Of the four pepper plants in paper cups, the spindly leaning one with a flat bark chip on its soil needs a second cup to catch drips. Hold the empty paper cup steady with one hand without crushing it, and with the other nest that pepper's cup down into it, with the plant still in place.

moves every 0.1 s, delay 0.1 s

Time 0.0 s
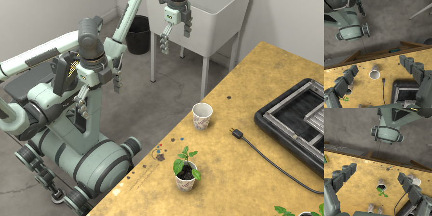C548 R454675411500600500562500578116e377648400 L510683493500600500562500578116e476661560

hold
R503504498502502499500 L502503499499498502500
R507509494506506498500e503508483 L506509498498494505500
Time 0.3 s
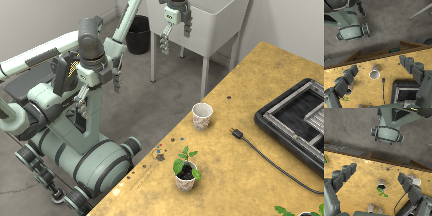C548 R455675411500600500563499578116e377648400 L510683493500600500562500578116e476661560

R513517489511512497500e503515471 L512517495497489509500
R519525485515517496500e502521463 L517523492496484512500
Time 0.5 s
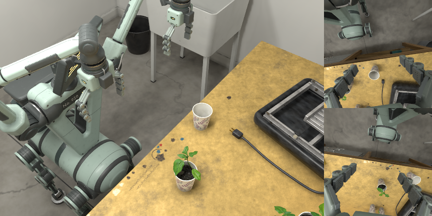C548 R457678409502600506567494574116e378650397 L512686492495600498557505582116e478662560

R522527483517520495500e498522464 L518526491495481514500
R522527483518521494500e494522468 L518527492495480515500
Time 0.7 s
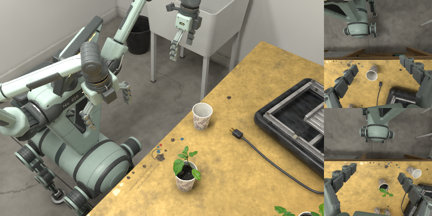C548 R461684406507598518577484562116e379654389 L516692490486599493545513589116e481664560

R521525485518521494500e492526466 L517526492494480515500
R521525486518521494500 L516524491494481514500
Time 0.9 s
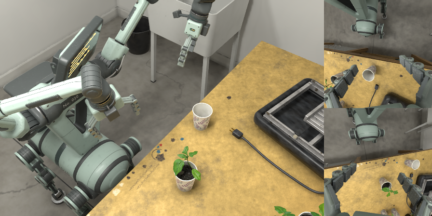C548 R466690402514594529585473546116e378659382 L520698489476596486528521593116e485667560

R521524486518520494500 L514523491495481514500
R519523487518520494500 L513523491495481514500
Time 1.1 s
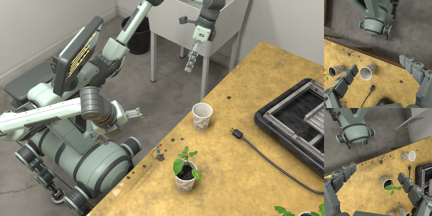C548 R472696398526587541590463523116e375667372 L524704486466591475507529595116e489672562

R519522488518521493500 L513522491494480514500e514522510
R518521488517521493500 L512522491494480515500e518531514
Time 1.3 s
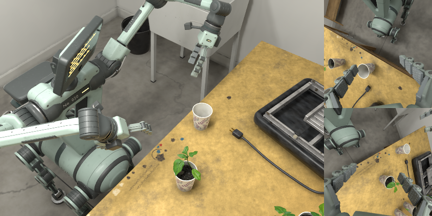C548 R475700397534582547591458508116e373670370 L526708485462587468494532595116e491673563

R518520489517520494500 L511521491494481515500e518537516
R518519490518521494500 L511520491494481514500e516540517
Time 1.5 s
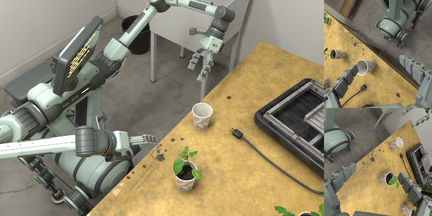C548 R479705394545574551588455487116e369675366 L529713483458581458476535591116e494680566

R517519490518521494500 L510519491495480514500e511538517
R515517491518520494500e483515492 L509518491495480515500e507538517
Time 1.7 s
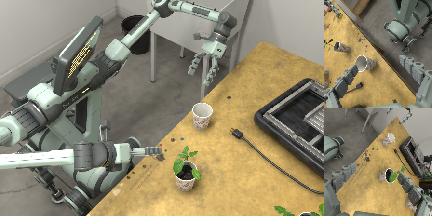C548 R484709392556564552583455467116e366679363 L531717481457574448459535584116e498689569

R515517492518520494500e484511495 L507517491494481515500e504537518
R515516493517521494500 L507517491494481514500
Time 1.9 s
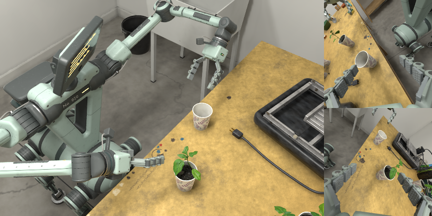C548 R487713390566554552575458449116e362683361 L533721478457566439443532575116e500697573

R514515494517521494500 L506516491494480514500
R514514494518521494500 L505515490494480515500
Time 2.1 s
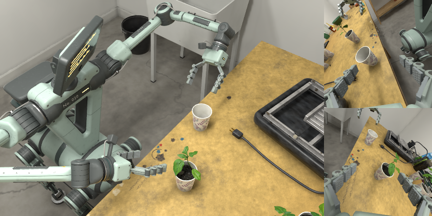C548 R490716389576545547563463432116e359685360 L535725476460559430429529564116e500704577

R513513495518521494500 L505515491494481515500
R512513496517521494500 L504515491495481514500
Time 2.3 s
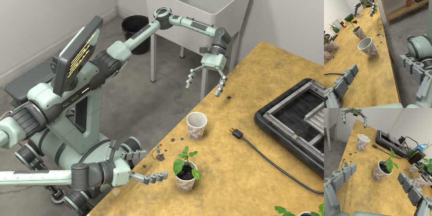C548 R494719388585536539550472418116e358688359 L536728474465551421417522551116e499712581

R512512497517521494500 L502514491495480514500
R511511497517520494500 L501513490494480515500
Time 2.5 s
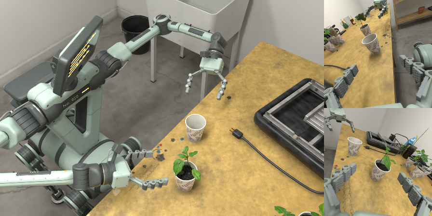C548 R496722387592527529535482408116e357690358 L537731472472544415408515538116e497723584

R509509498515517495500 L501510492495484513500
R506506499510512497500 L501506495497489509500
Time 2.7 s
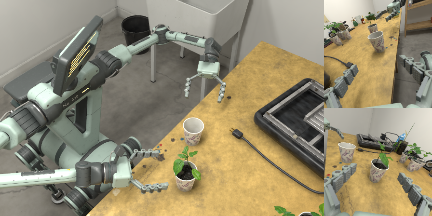C548 R499725387596521519520493402116e359692357 L537734470481537409403505523116e496738585

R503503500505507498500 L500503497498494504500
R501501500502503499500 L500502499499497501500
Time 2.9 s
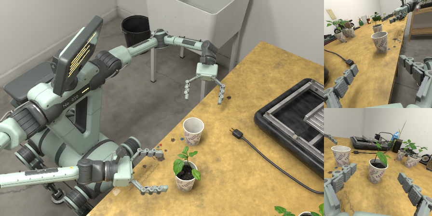C548 R500726386598518512513499401116e361692356 L537735469485535407401501516116e494744585

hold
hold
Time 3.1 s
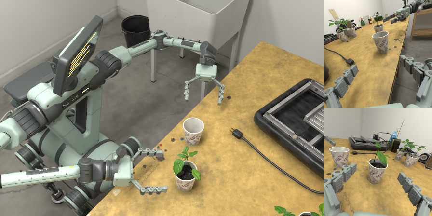C548 R500726386598517511511500401116e362693356 L537735469487534407401500514116e493746585

R501500500500500500472 L499500499500501500478
R504500500 L496500492
